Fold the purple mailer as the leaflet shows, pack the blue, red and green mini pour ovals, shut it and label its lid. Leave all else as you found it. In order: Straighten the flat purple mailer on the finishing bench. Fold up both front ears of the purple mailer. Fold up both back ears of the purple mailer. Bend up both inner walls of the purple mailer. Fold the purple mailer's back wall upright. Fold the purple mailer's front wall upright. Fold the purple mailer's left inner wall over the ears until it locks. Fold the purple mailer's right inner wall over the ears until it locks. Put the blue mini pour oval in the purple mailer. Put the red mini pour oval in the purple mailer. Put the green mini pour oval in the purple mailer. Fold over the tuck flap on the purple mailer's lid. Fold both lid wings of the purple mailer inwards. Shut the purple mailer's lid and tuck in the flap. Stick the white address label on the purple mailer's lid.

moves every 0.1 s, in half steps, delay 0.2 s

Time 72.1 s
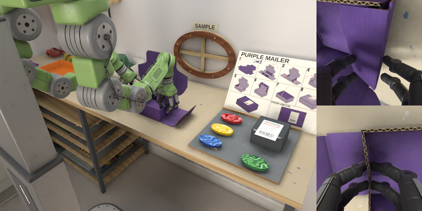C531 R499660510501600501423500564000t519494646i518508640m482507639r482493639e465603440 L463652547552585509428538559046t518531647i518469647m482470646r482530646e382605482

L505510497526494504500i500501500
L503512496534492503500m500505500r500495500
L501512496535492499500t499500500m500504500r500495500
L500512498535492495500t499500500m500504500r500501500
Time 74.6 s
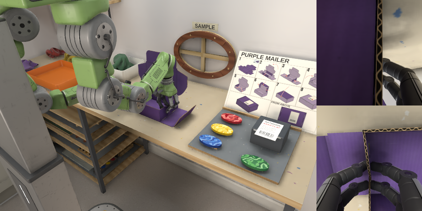C531 R499660510501600501423500564000t519494646i518508640m482507639r482493639e465603440 L461657548552560561423503563025t518512647i518471647m482482647r482518647e366612466

R499510496491500509500 L498508500m500517493r500488495
R498508498484500514500 L498516500i500518494
R498508498486500510500 L498526498
R499508496493500505500 L496536497500500502500
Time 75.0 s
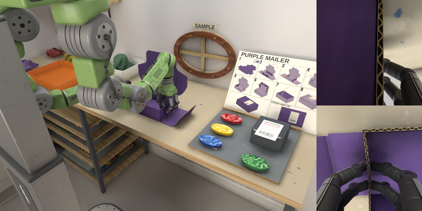C531 R499660510498600497423500564000t519494646i518508641m482507639r482493639e467601444 L461658549552560561423503563019t518511646i518476646m482486646r482510644e366612466

L495544495
L493550495
L493554495
R500510498 L491556495
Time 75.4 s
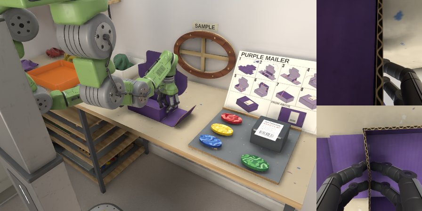C531 R499659509495600494423500564000t519493647i518508641m482507639r482493639e468600445 L461659549552559561423503563014t518510645i518481645m482487645r482510644e366612467

L493554495
L492552497i500503499m500513494
hold
hold
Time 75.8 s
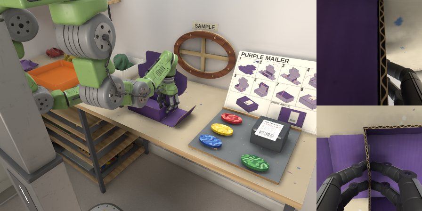C531 R499660509495600494423500564000t519493646i518508640m482507639r482493639e468600445 L461661548550562560422502563005t518511646i518490642m482490644r482510644e367612467

hold
R500508502t500507497i500491495m500488494r500512494 L494530497503500496500t501490496m500512495r500489496
R499506504500500500500t500503499i500496498m500494498r500506498 L496516497502500498500t500495498i500501499m500505498r500495498
R499504504505500497500t500499500i500500501m500500501r500500501 L500504498t500501500i500499500m500500501r500501500
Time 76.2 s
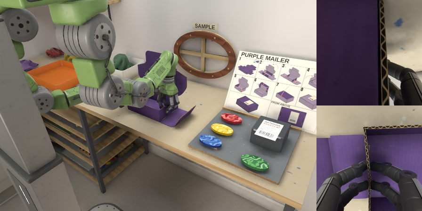C531 R499660509495600494423500564000t519493646i518508640m482507639r482493639e468600445 L461661548550562560422502563005t518511646i518490642m482490644r482510644e368612468

R502500502507500495500i500501500m500501500r500499500 L500496498502500498500m500499500
R500496500509500493500t500498500i500501500m500501500r500499500 L500494498498500502500t500502500i500499500m500499500r500501500
R498486498509498493500t500498500i500502500m500502500r500498500 L500494498493500507500i500498500m500498499r500501499
R501454496t500496500i500504500m500503500r500497500 L498494498492502511500t500503500i500496500m500496500r500503500
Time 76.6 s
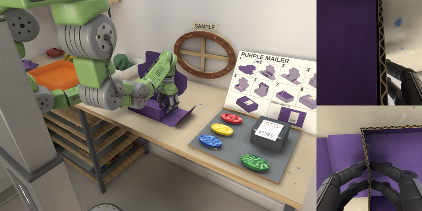C531 R499659510498600497424500564001t519492647i518509641m482508640r482491640e466602442 L461660548549564559422501562009t517513646i518488642m482488645r482512644e368612468

R509422493504500501500t500487500i500512503m500513504r500487504e506484501 L497494495492502515500t501511500i500487502m500489501r500513501
R530416478509500509500i500512504m500514505r500485505 L497494495490500515500t501517501i500480504m500483502r500518503
R550434461513500518500i500509504m500511505r500488505 L499496496488500514500t501519500i500477503m500480501r500521502
R567460443519500523500t500497500r500495503 L501498496490500515500t500519500i500477502m500479501r500520501
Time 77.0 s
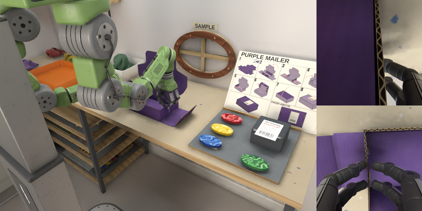C531 R500651510500600501423499564012t519486647i518514642m482513641r482487641e466601441 L461660548544570556422499563018t518518646i518483643m482484645r482517644e370611469

R579480435520500525500i500501502m500501502 L501496496489500517500t500518500i500479501m500480500r500519500e526498518
R579498431518500525500m500499501r500502501 L499496496489500517500i500488500r500512500
R576508437519500523500 L499498496490500515500i500496500m500493500
R556534452521500523500 L498508498493500509500i500501500
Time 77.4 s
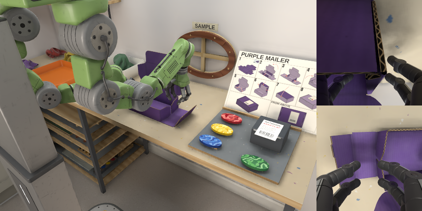C531 R512641500485598513425480563029t519477647i518523646m482524646r482475646e472598435 L460659547536579550423496563071t518542647i518455647m482459647r482542647e374610472

R531556470519500521500 L498516498497500504500
R501564494508500511500 L496524499
R482556513498500498500 L498524500
R470552522495500491500 L494524499
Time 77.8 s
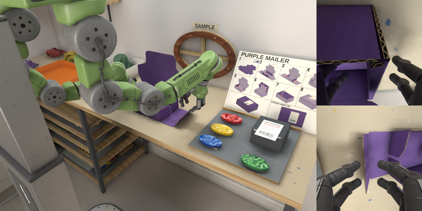C531 R524647491468591527430459558029t519477647i518523647m482523646r482477647e480599430 L460661547530584546423493564081t518548647i518451647m482452647r482547646e377610474

R470550522493500491500 L494528499
R481534515 L494528499
hold
L492526499i500498502
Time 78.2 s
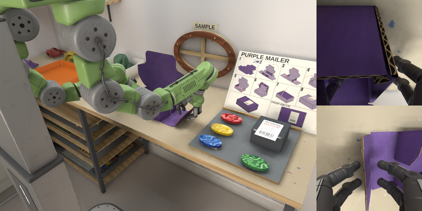C531 R519659494470592525429462559029t519477647i518523647m482523646r482477647e478604431 L461662546532583545423495564079t518548647i518453645m482452647r482547646e377610474

R500500500
Li500497503
hold
R500498500
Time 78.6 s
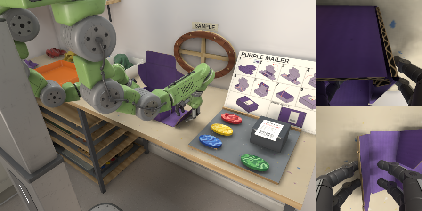C531 R519660494471593524428463559029t519477647i518523647m482523646r482477647e477604431 L461662546533583544423497564079t518548647i518454645m482452647r482547646e377610474

R500498498 Li500496503
hold
hold
R500498502 Li500495502
hold
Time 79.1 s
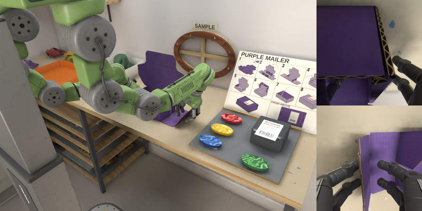C531 R519660494471593524428463559029t519477647i518523647m482523646r482477647e477604431 L461662546533583544423497564079t518548647i518453647m482452647r482547646e377610474

R499500504498500498500t500505500i500496500m500496500r500504500
R497500506493500493500t500506500i500495500m500495500r500505500
R495500507490500486500t500506500i500495500m500495500r500505500 Li500494502
R495500509486500484500t500506500i500495500m500495500r500505500
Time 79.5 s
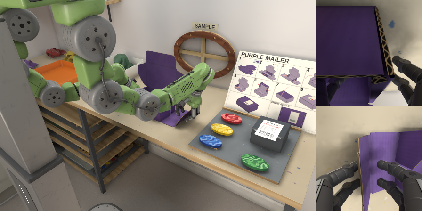C531 R518660494472593523428464559025t519480647i518521647m482521646r482479647e477604431 L461662546533583544423497564079t518548647i518453647m482452647r482547646e377610474

R495500509486500484500t500506500i500495500m500495500r500505500 Li500494501
R495500509486500484500t500500499i500495500m500495500r500505500 Li500493501
R493500509486500484500i500494500m500495500r500505500
R495500509486500484500i500494500m500495500r500506500
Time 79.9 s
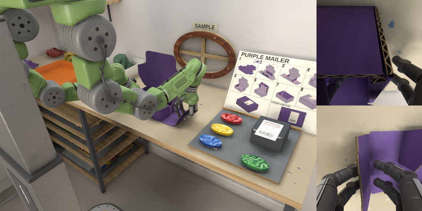C531 R518659495483597515425478562012t519486647i518515647m482515647r482485647e474604432 L461662546533583544423497564079t518548647i518453647m482452647r482547646e377610474

R495500509486500484500t500499500i500494500m500495500r500501500 Li500493501
R495500509486500484500i500494499m500495500r500500499
R495500509488498486500i500495500m500495500
R497500506491500491500t500502500i500497499m500497499r500506498 Li500493501
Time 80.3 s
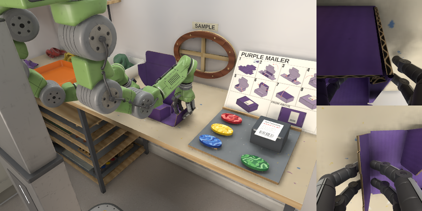C531 R517659497496600504423495564007t519484646i518507647m482508647r482487647e471604435 L461662547533583544423497564079t518548647i518453646m482452647r482547646e377610474

R500502502496500497500t500510496i500486492m500486492r500519492
Rt500518492i500476485m500477485r500530485 Li500493501
Rt500519490i500473481m500474482r500532481
Rt500517491i500474482m500475484 Li500492501
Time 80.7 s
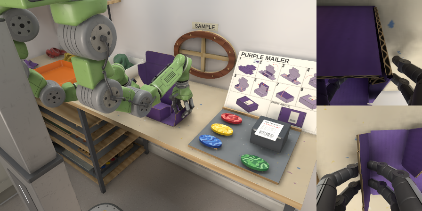C531 R516659497500600500423500563000t519488645i518503645m482503645r482489646e470604436 L461662547533583544423497564080t518548647i518452646m482452647r482547646e377610474

Ri500474483
Rt500516492 Li500492502
R502502502
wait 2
R495492505495500493500
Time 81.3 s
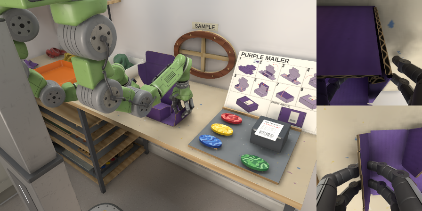C531 R516660497500600500423500564000t519489645i518502644m482503644r482490646e470604436 L461662547533583544423497564080t518548647i518452647m482452647r482547646e377610474

R490482511490500488500
R483472516488498486500 Li500491501
R481468519488498486500
R477464521490500488500
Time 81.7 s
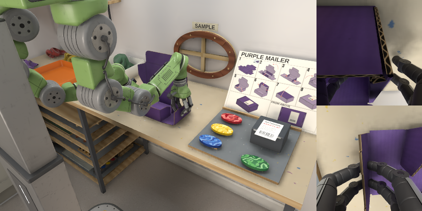C531 R515657498506600496423507564000t519489645i518502644m482503644r482490646e469604437 L461662547533583544423497564079t518548647i518453647m482452647r482547646e377610474

R476462523491500491500
R472464526493498493500 Li500490501
R467466529495498495500
R460470534496500497500 Li500490500
